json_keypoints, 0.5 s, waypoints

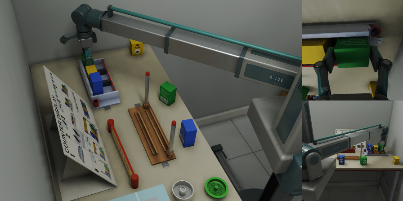R 572 821 946, 0 0 -100, 98 20 0, 65. Base. Camera -703 764 1963, 69 -13 -71, -15 -99 4
{"arm": {"points": [572.0, 821.1, 1066.4, 530.1, 812.8, 946.4, 613.7, 829.6, 946.4]}, "base": [0.0, 0.0, 0.000]}

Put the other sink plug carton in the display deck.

{"arm": {"points": [572.7, 820.4, 1100.1, 526.5, 810.8, 980.2, 618.7, 830.2, 980.1]}, "base": [-0.1, 0.0, 0.000]}
